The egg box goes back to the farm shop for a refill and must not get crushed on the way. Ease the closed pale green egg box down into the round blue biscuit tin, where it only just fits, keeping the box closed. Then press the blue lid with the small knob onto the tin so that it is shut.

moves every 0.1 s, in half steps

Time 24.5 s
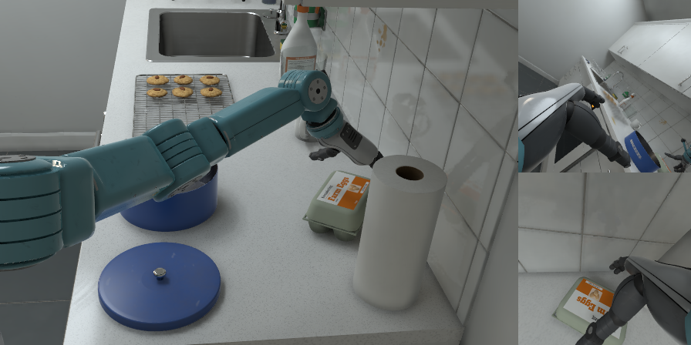C532 R550649494504591541590515458096t515471613i521622613m504623615e473610434 L341641478599497511511497401096t515512623i521394624m504394625e267620388

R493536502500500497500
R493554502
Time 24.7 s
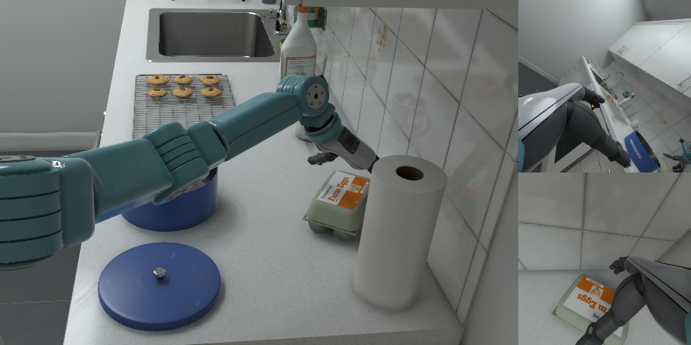C532 R550652494504591541590514458096t515471613i521622613m504623615e473611433 L341641477599497511511497401096t515512623i521394624m504394625e267620388

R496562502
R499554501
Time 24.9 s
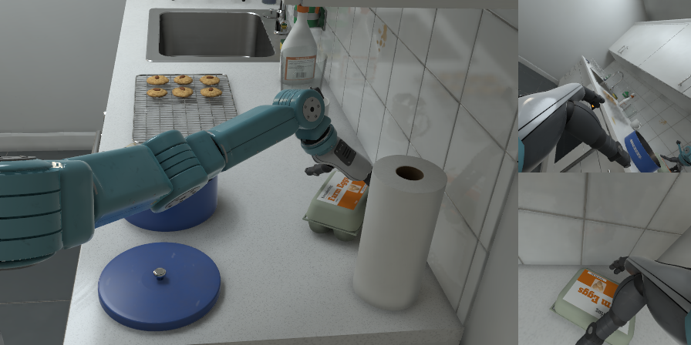C532 R549659495505591541590514458096t515471613i521622613m504623615e473614432 L341641478599497511511497401096t515512623i521394624m504394625e267620388

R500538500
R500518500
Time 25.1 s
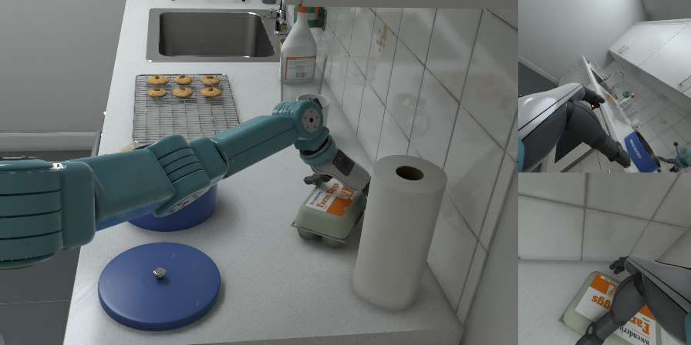C532 R549663495505591541590514458096t516471613i521622613m504623615e474615431 L341641477599497511511497401096t515512623i521394624m504394625e267620388

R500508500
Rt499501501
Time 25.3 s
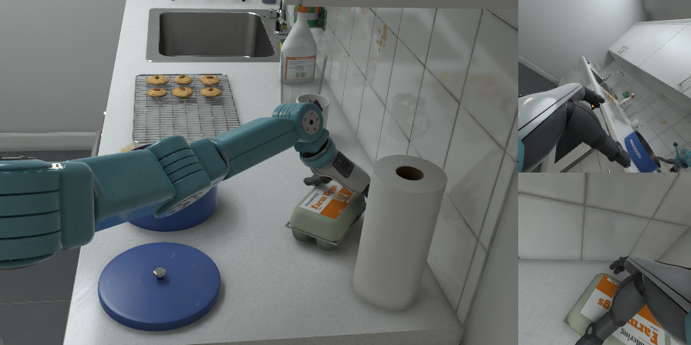C532 R549663494505591541590514458096t516470612i521622613m504623615e474615431 L341641477599497511511497401096t515512623i521394624m504394625e267620388

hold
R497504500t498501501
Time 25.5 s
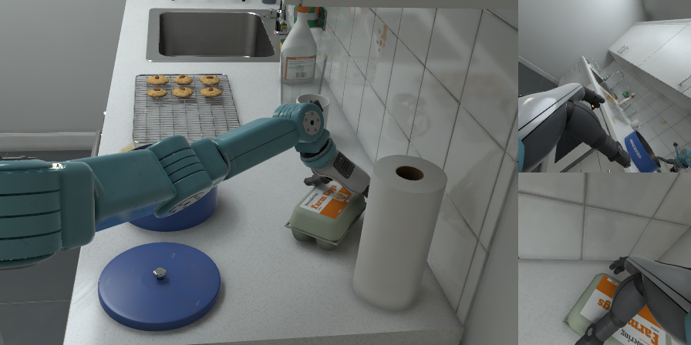C532 R549664495505591541590515458096t516470613i521622613m504623615e474615431 L341641477599497511511497401096t515512623i521394624m504394625e267620388

R490498499499502499500t498501501
R484494496499504499500t498502501
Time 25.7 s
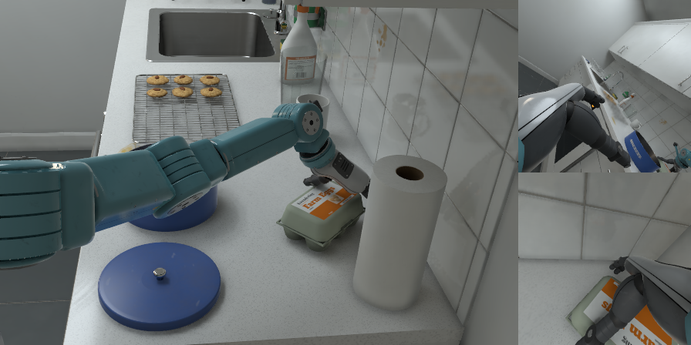C532 R549663494505591541589514458096t515470613i521622613m504623615e473615431 L341641477599497511511497401096t515512623i521394624m504394625e267620388

R478494488500508500500
R475498477500510500500t500501500
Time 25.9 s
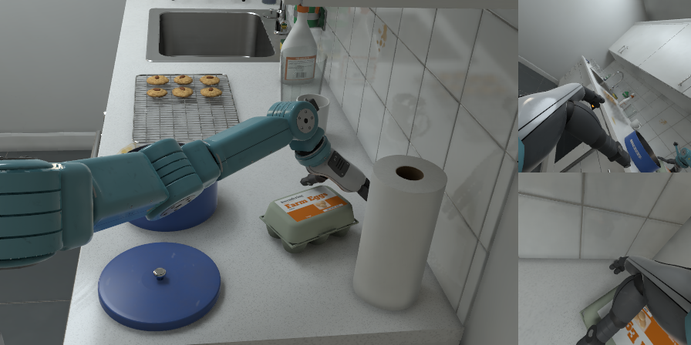C532 R547663493506591541588514455096t514472613i521622613m504623615e470617432 L341641478599497511511497401096t515512623i521394624m504394625e267620388

R475502471500510500500t501499500
R479506470
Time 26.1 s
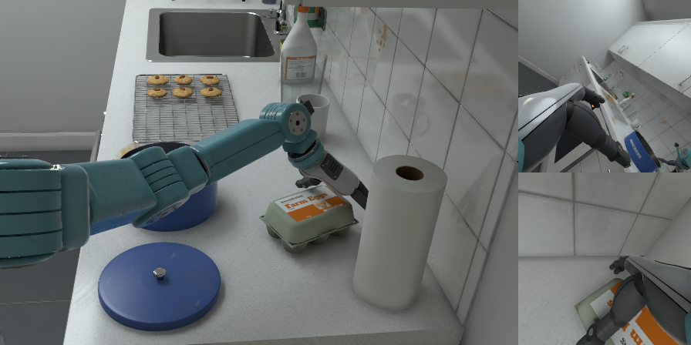C532 R544663490507591541587515452096t515472613i521622613m504623615e465621432 L341641477599497511511497401096t515512623i521394624m504394625e267620388

R486506477500504500500
R491506483
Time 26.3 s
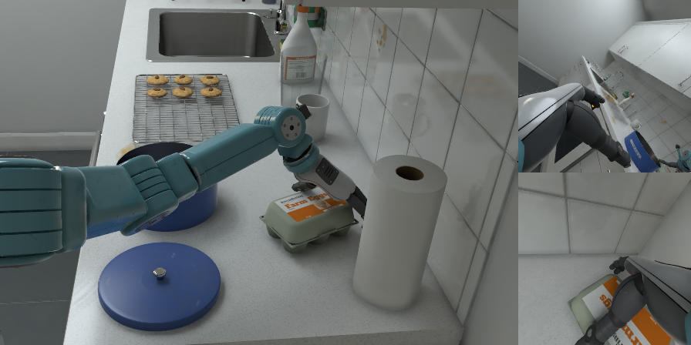C532 R542663488508591541586515451096t516471613i521622613m504623615e462624431 L341641478599497511511497401096t515512623i521394624m504394625e267620388

R495504493
R499504499t499501500
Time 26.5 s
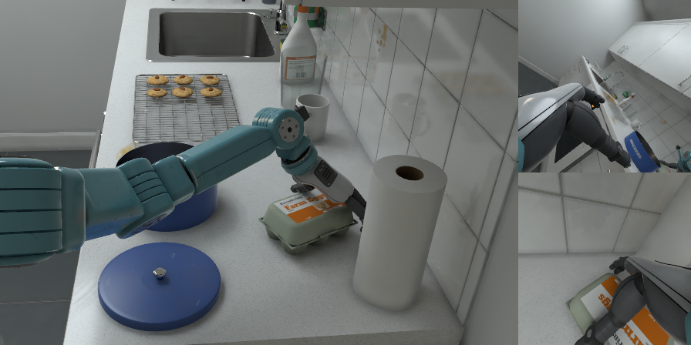C532 R542664487508591541586515451096t516470613i521622613m504623615e461624431 L341641477599497511511497401096t515512623i521394624m504394625e267620388

Rt498501500
hold
R500500500t497501500
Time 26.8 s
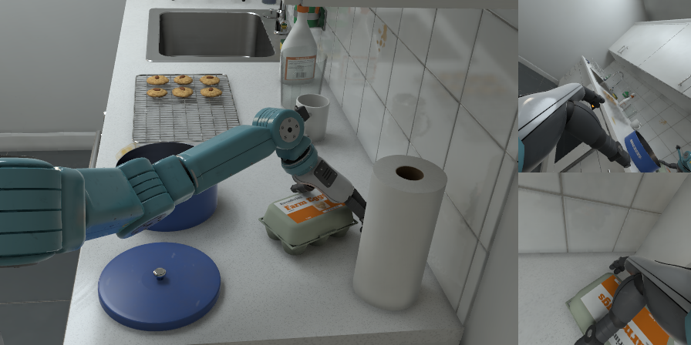C532 R542664487508591541586515450096t517471613i521622613m504623615e461624431 L341641477599497511511497401096t515512623i521394624m504394625e267620388

R500488500499500499500
R499474501
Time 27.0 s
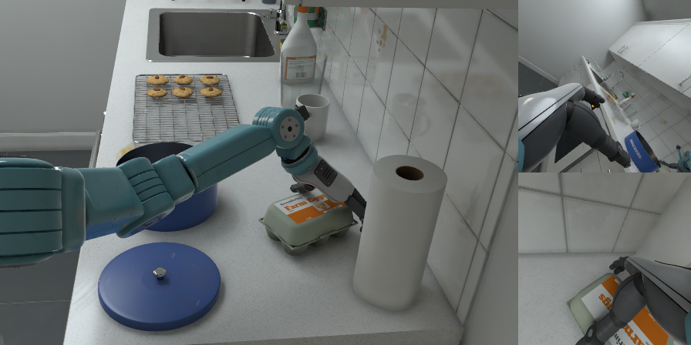C532 R542663487508591541586515450096t515471613i521622613m504623615e461624431 L341641478599497511511497401096t515512623i521394624m504394625e267620388

R496460499500504500500
R493454496500510500500t501500500
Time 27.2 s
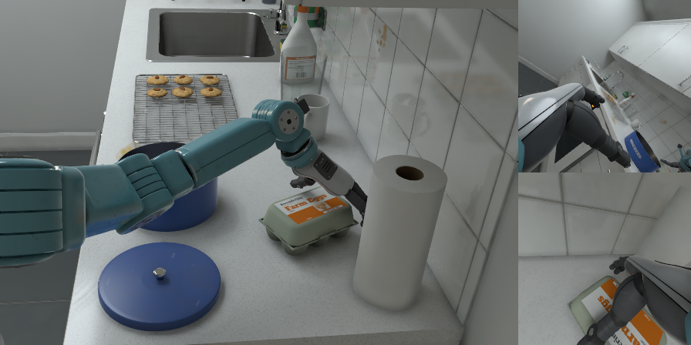C532 R541659487508591541585515449096t514471613i521622613m504623615e460623432 L341641478599497511511497401096t515512623i521394624m504394625e267620388

R484466491497520500500
R478484488497528500500
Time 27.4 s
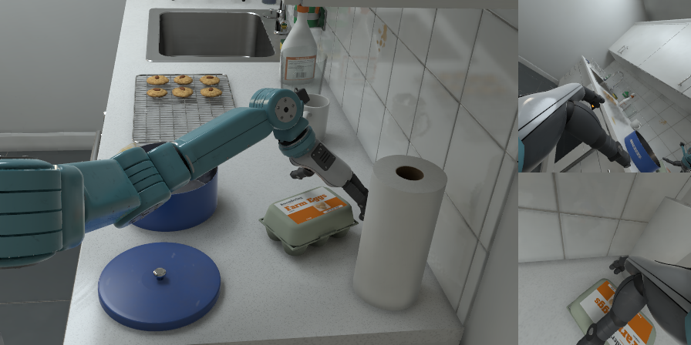C532 R540655486511591539581514444096t515471613i521622613m504623615e459621433 L341641477599497511511497401096t515512623i521394624m504394625e267620388

R474496487499532501500
R472498486497532503500
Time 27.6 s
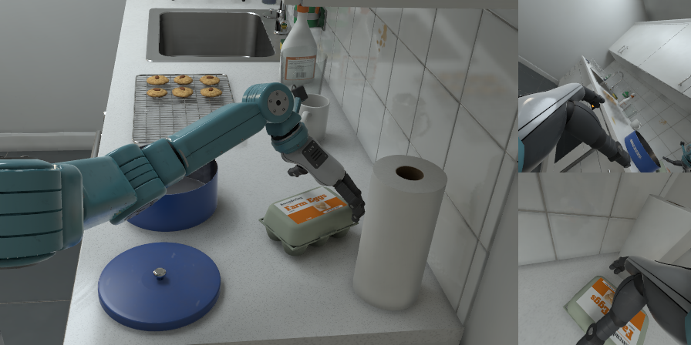C532 R537654484515591537574514434096t515471613i521622613m504623615e457620434 L341641478599497511511497401096t515512623i521394624m504394625e267620388

R475496486497532503500
R478496488497528503500
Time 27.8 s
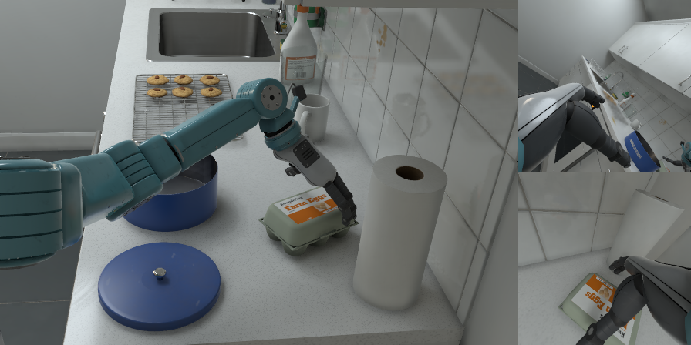C532 R535654482519592535566515426096t515471613i521622613m504623615e456619435 L341641478599497511511497401096t515512623i521394624m504394625e267620388

R481498491497522500500
R487498494497514500500
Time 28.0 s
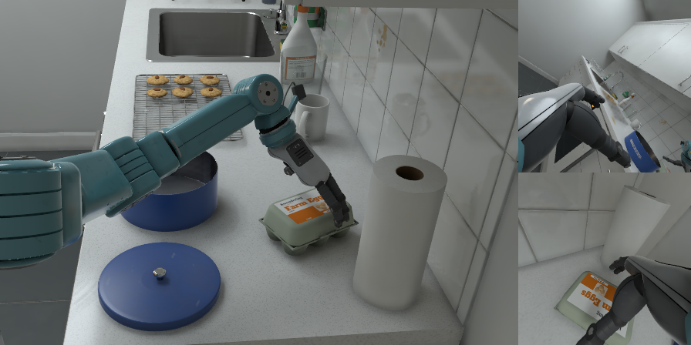C532 R533654481521592532559514420096t515471613i521622613m504623615e455618435 L341641478599497511511497401096t515512623i521394624m504394625e267620388

R494500497499508501500
hold
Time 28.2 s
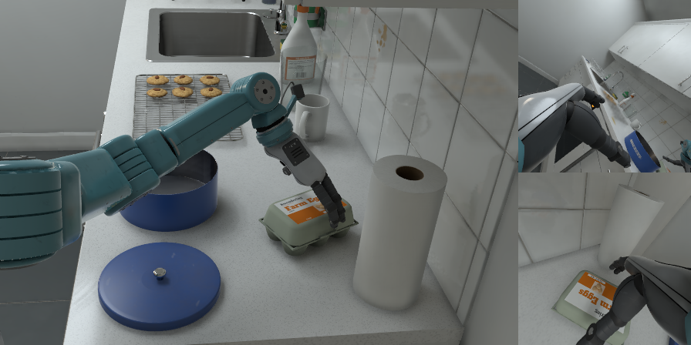C532 R532654481522593531556514418096t515471613i521622613m504623615e455618436 L341641478599497511511497401096t515512623i521394624m504394625e267620388

hold
hold
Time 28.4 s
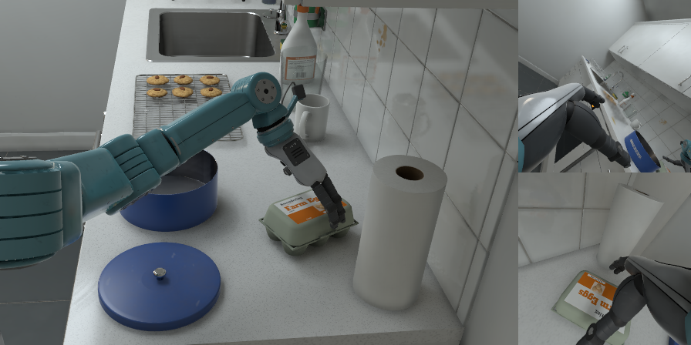C532 R532654481522593531556514418096t515471613i521622613m504623615e455618436 L341641478599497511511497401096t515512623i521394624m504394625e267620388

R501510499
R503524497503498500500
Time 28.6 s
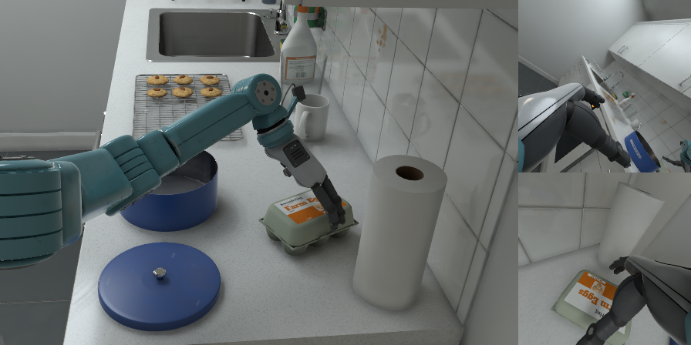C532 R532655481522592531556514418096t515471613i521622613m504623615e456618436 L341641478599497511511497401096t515512623i521394624m504394625e267620388

R503536497
R501542499
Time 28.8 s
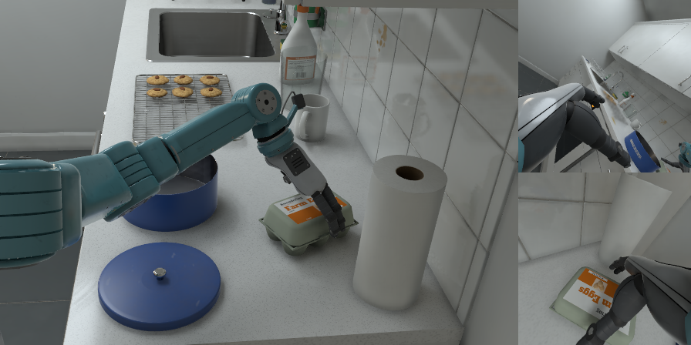C532 R532659480522592532557515419096t515471613i521622613m504623615e455620435 L341641477599497511511497401096t515512623i521394624m504394625e267620388

R500536500
R500526500
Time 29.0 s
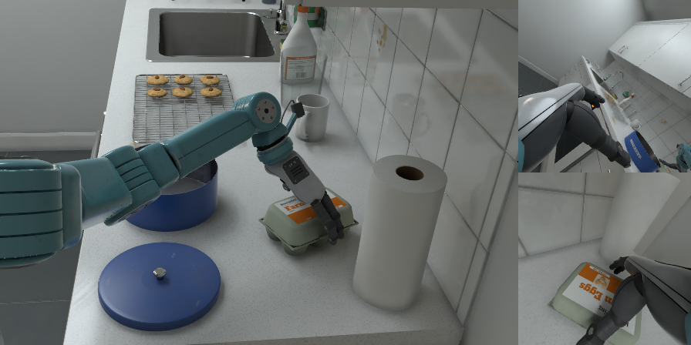C532 R532663480522592532557515419096t515471613i521622613m504623615e456621434 L341641478599497511511497401096t515512623i521394624m504394625e267620388

R500514500
hold
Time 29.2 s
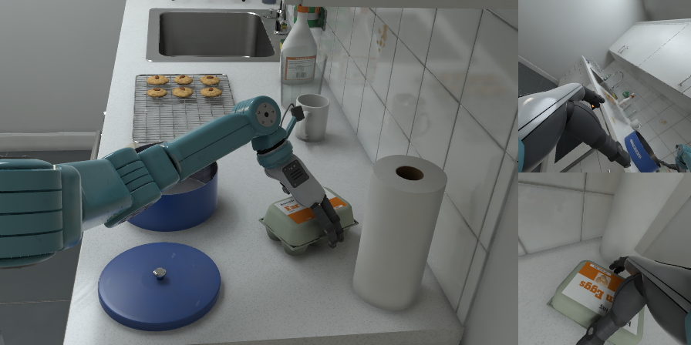C532 R532664480522592532557515419096t515471613i521622613m504623615e456622434 L341641478599497511511497401096t515512623i521394624m504394625e267620388

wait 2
Rt500504502i500495504m500494504
Rt500508505i500489508m500489508
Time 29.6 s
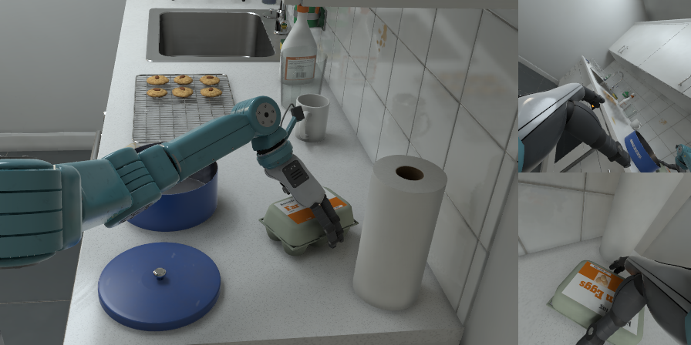C532 R532664480522592532557515419096t515472613i521622614m504622616e456622434 L341641478599497511511497401096t515512623i521394624m504394625e267620388

Rt500509506i500487508m500488508
Ri500486508m500488507
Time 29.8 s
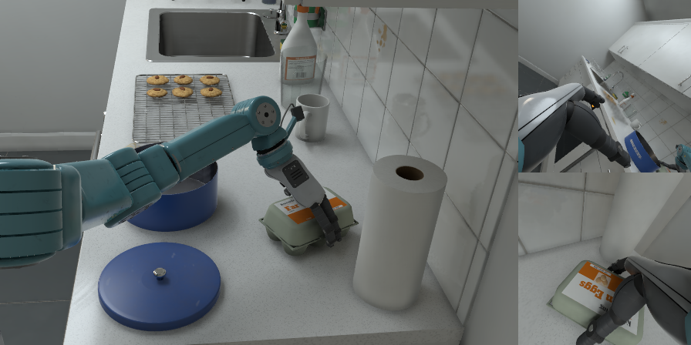C532 R532664480522592532557515419096t515478617i521613620m504614622e456622434 L341641478599497511511497401096t515512623i521394624m504394625e267620388

Rt500505503i500487505m500487504
Rt500504503i500500499m500487502
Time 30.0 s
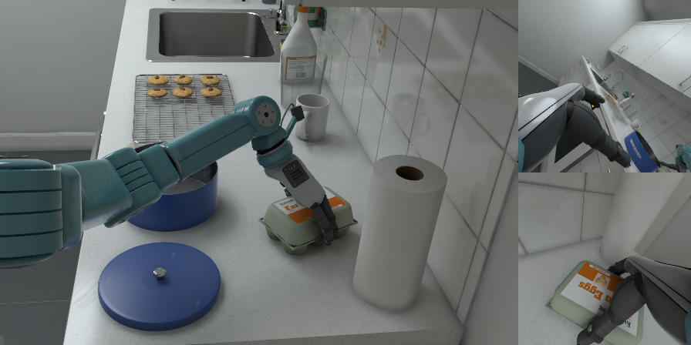C532 R532664480522592532557515419096t515481619i521607624m504606625e456622434 L341641477599497511511497401096t515512623i521394624m504394625e267620388

Rt500495497i500503498m500488500
Ri500502500m500501500
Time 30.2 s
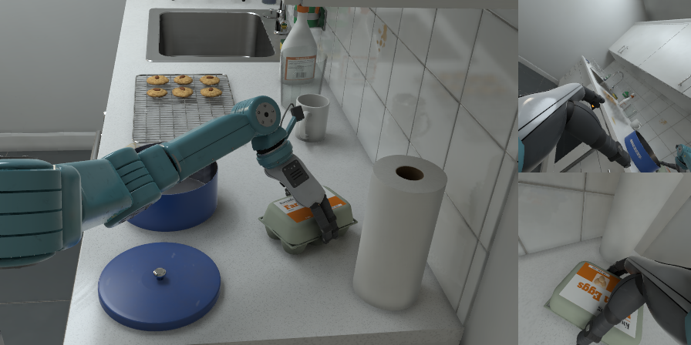C532 R532664480522592532557515419096t515479619i521608622m504601625e456622434 L341641478599497511511497401096t515512623i521394624m504394625e267620388

Rt500510503i500497502m500501500
Rt500519507i500492503m500501501
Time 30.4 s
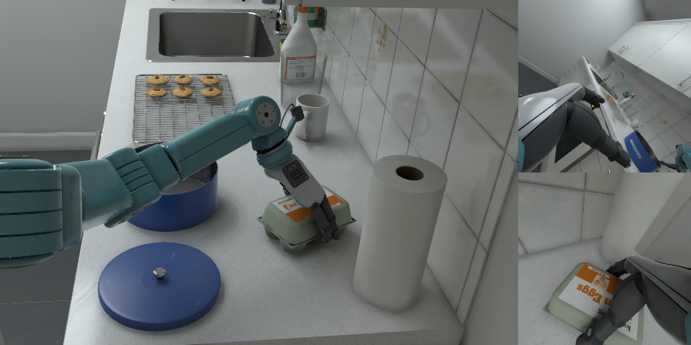C532 R532664480522592532557515419096t515478618i521608623m504602625e456622434 L341641478599497511511497401096t515512623i521394624m504394625e267620388

Rt500518506i500491502m500496500
Rt500512504m500492501
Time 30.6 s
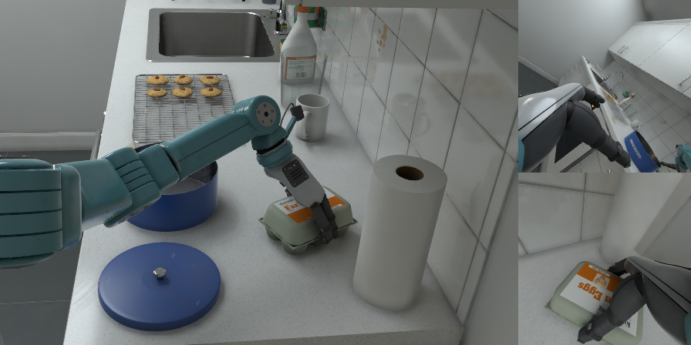C532 R532664480522592532557515419096t515486621i521606624m504604625e456622434 L341641477599497511511497401096t515512623i521394624m504394625e267620388

R501502499i499491503m500490501
hold
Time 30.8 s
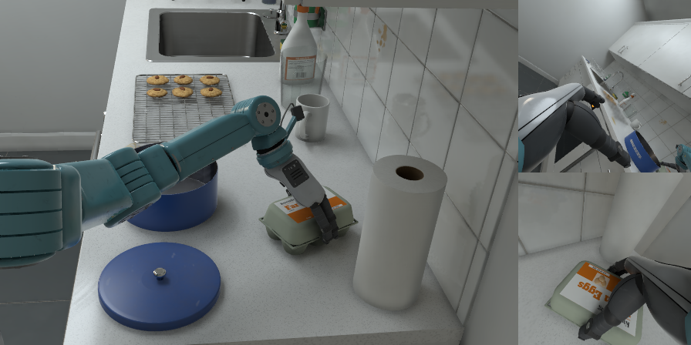C532 R532664480522592532557515419096t516487622i521606623m504603626e456622434 L341641478599497511511497401096t515512623i521394624m504394625e267620388

R500490500t499508502i499490503m500491500
R500470500
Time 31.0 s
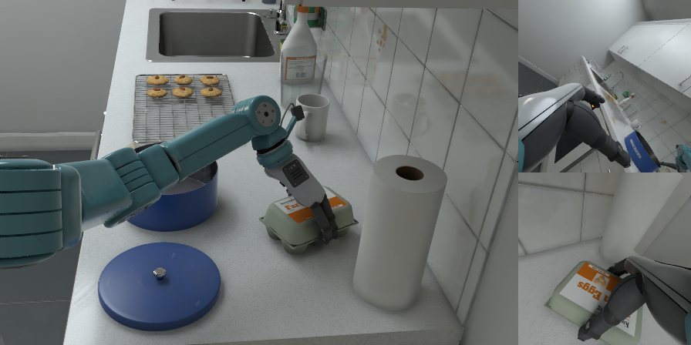C532 R532663480522592532557515419096t516487622i521606624m504603626e456622434 L341641477599497511511497401096t515512623i521394624m504394625e267620388

R499442501
R496418502
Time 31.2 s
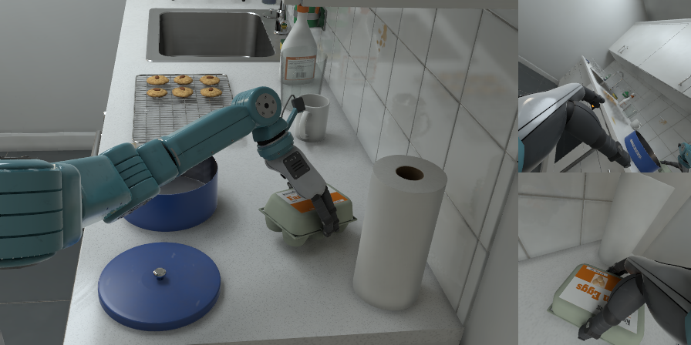C532 R532657480522592532557515419096t516487622i521606624m503603625e455620435 L341641478599497511511497401096t515512623i521394624m504394625e267620388

R482412505504494498500e481480512
R455426513507484495500t498507502m501490501
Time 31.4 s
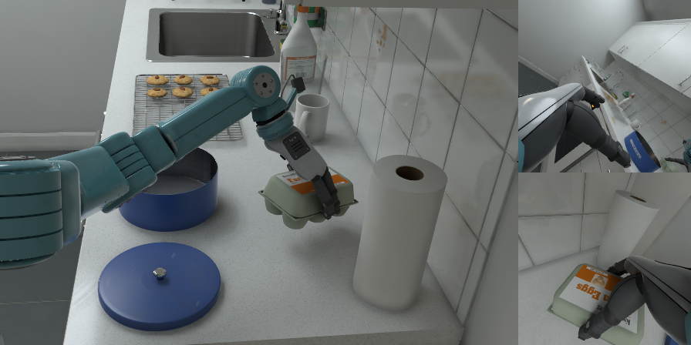C532 R531648481522592534558516420096t516487622i521606624m503603625e453617436 L341641478599497511511497401096t515512623i521394624m504394625e267620388

R430448520511476494500
R416470524512472492500
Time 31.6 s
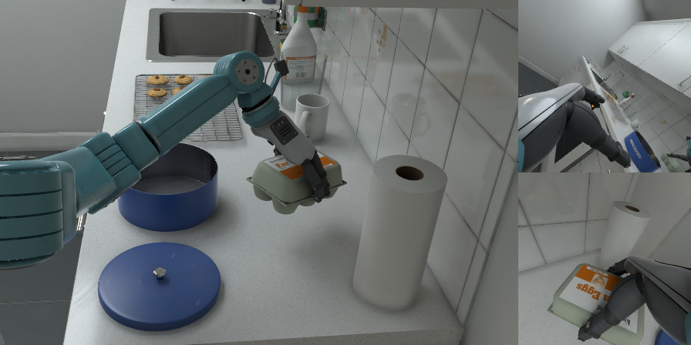C532 R524642483521590539565517426096t515486622i521606624m504603625e446618436 L341641478599497511511497401096t515512623i521394624m504394625e267620388

R413482524514470491500e435546473
R413486524514470491500t498508502e459562462
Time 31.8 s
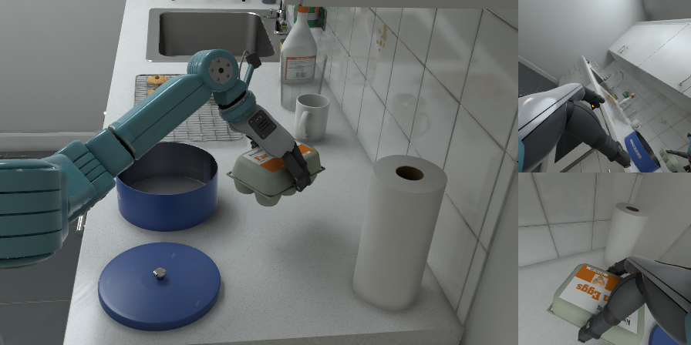C532 R514639486519587546573518435096t515485622i521606624m504603625e438623434 L341641478599497511511497401096t515512623i521394624m504394625e267620388

R412488525514468491500e477564457
R411488527515468492500e488558457
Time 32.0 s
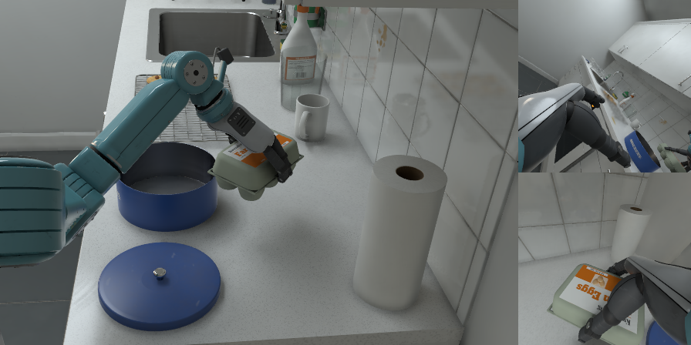C532 R505638489516584552581519445096t514486622i521606624m504603625e435630429 L341641477599497511511497401096t515512623i521394624m504394625e267620388

R411488527515468492500e499554456
R412490525514468494500e511548458
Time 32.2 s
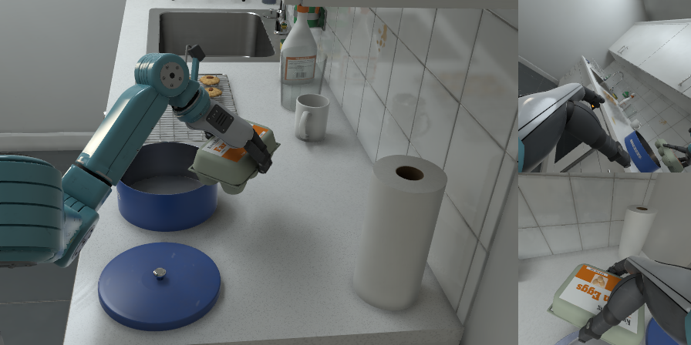C532 R495636492513580559588519456096t514486622i521606624m504603625e434635424 L341641478599497511511497401096t515512623i521394624m504394625e267620388

R412490525514468494500e519542461
R413490526515470492500e523536466
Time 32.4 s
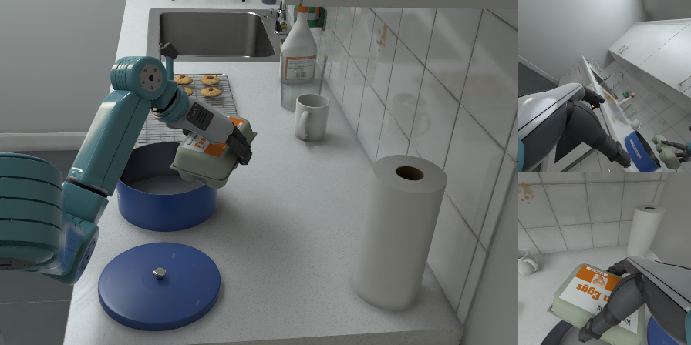C532 R485635495508577564593518467096t514486622i521606624m504603625e436640420 L341641478599497511511497401096t515512623i521394624m504394625e267620388

R415492525512470492500t500508502i500490503m501489501e519530471
R420494525512470492500e516524477
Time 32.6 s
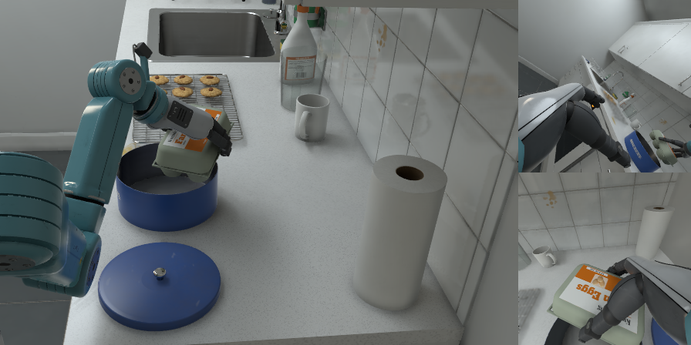C532 R476634498503573568596516478096t514486622i521606624m504603625e438643417 L341641477599497511511497401096t515512623i521394624m504394625e267620388

R433500520511476494500e506518478
R452506513508482497500
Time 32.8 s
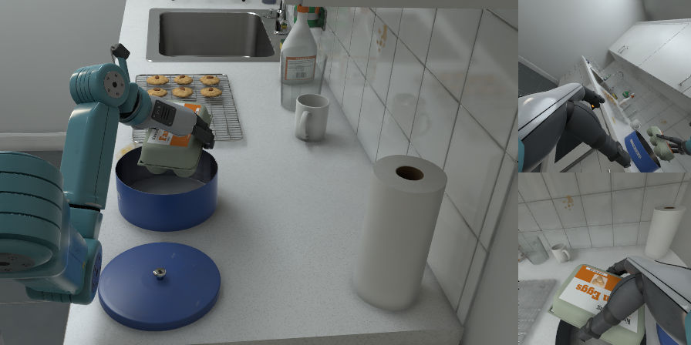C532 R468633500498570571598514488096t515486622i522606624m504603626e439645415 L341641478599497511511497401096t515512623i521394624m504394625e267620388

R472506510506488500500
R489502506
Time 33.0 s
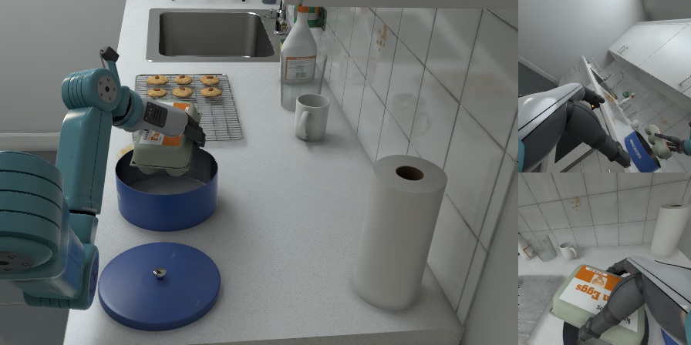C532 R464634501495569572599514493096t515486622i522606624m504604626e438646413 L341641477599497511511497401096t515512623i521394624m504394625e267620388

hold
R500500500
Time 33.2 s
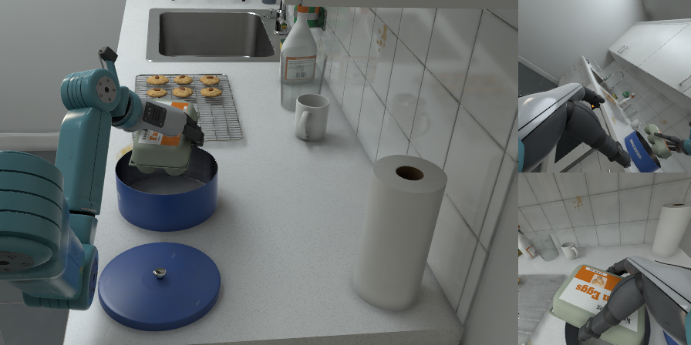C532 R464634502495569573599514494096t515487622i522606624m504604626e438646413 L341641478599497511511497401096t515512623i521394624m504394625e267620388

hold
R500504500501502499500
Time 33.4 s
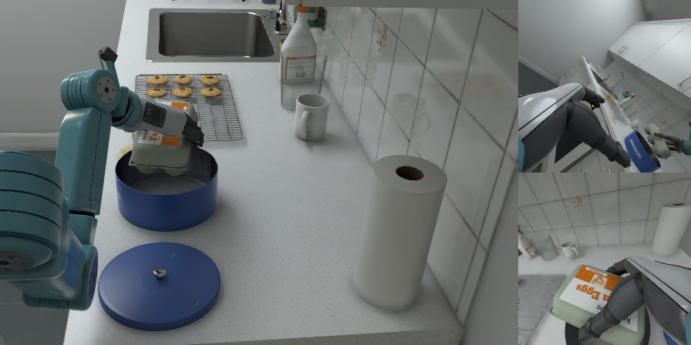C532 R464634502495569573599514494096t515487622i522606624m504604626e438646413 L341641478599497511511497401096t515512623i521394624m504394625e267620388

R500508500506504500500
R500514500511506499500e505514483
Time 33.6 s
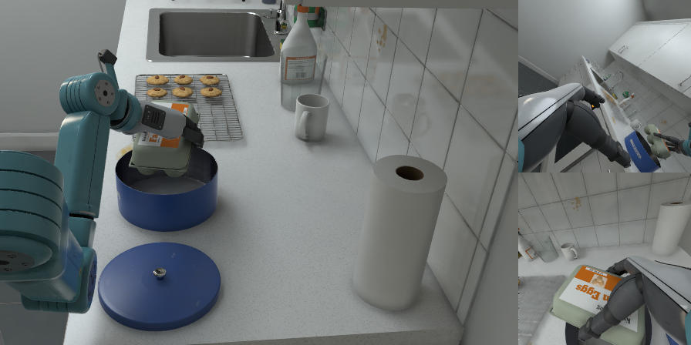C532 R464635502496567575599514492096t515487622i522606624m504604626e437647412 L341641478599497511511497401096t515512623i521394624m504394625e267620388

R500522500514508499500e517520475
R500530500514506499500e520520472
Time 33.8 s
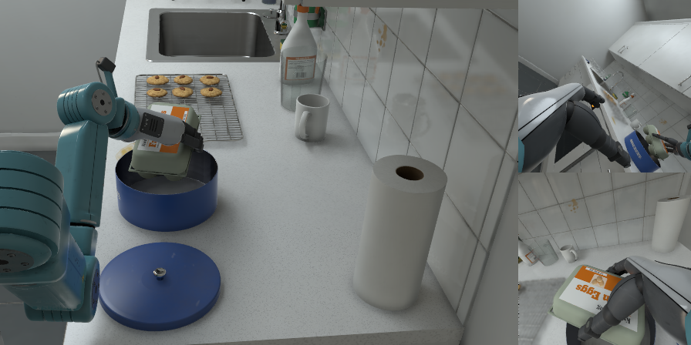C532 R464638502499563578599514490096t515487622i522606624m504604626e439649410 L341641477599497511511497401096t515512623i521394624m504394625e267620388

R500540500508504500500e520518472
R499544499e527516476
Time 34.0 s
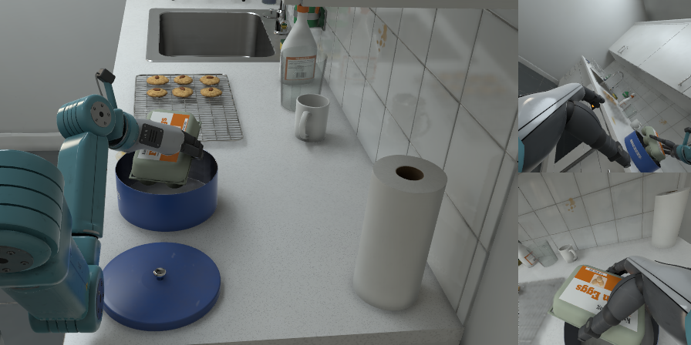C532 R464642502500561580598514489096t515487622i522606624m504604626e441651407 L341641477599497511511497401096t515512623i521394624m504394625e267620388

R500546497e527514479
R501544496e515512478
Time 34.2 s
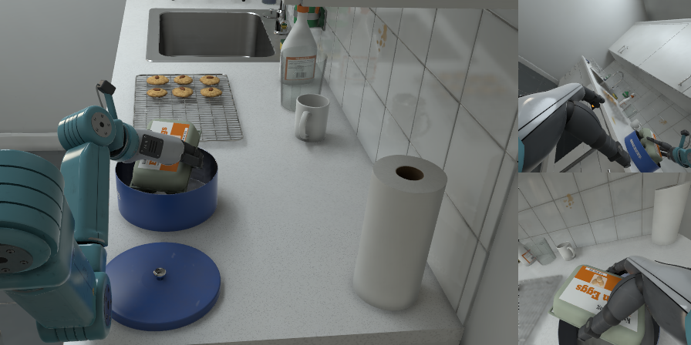C532 R464647502500561580598514489096t515487622i522606624m504604626e444652405 L341641478599497511511497401096t515512623i521394624m504394625e267620388

R500540494e506510478
R498532496
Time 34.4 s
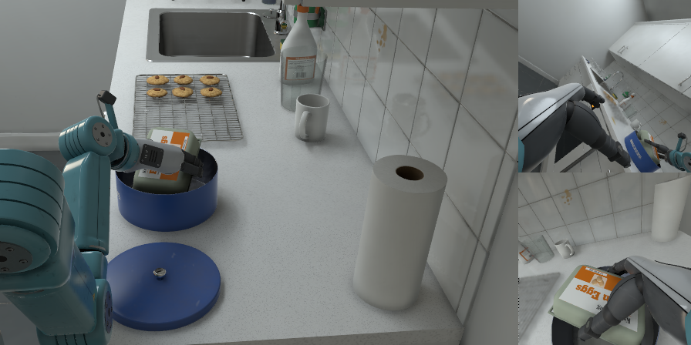C532 R464651501500561580598514489096t515487622i522606624m504604626e445653402 L341641478599497511511497401096t515512623i521394624m504394625e267620388

R500524497
R501516499
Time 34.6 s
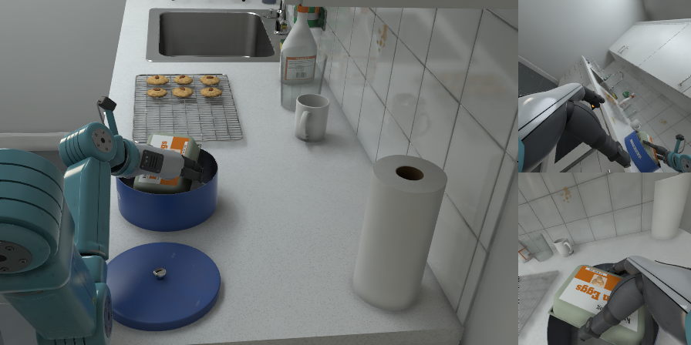C532 R464653501500561580598514489096t515487622i522606624m504604626e445654401 L341641478599497511511497401096t515512623i521394624m504394625e267620388

hold
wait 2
R499502501
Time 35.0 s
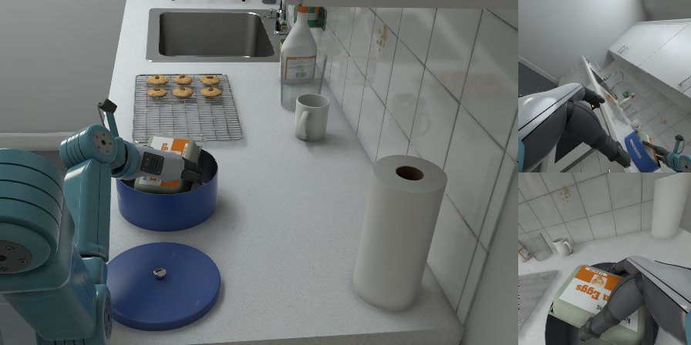C532 R464654501500561580598514489096t515487622i522606624m504604626e445654400 L341641478599497511511497401096t515512623i521394624m504394625e267620388

R499506501
R497510500499500501500
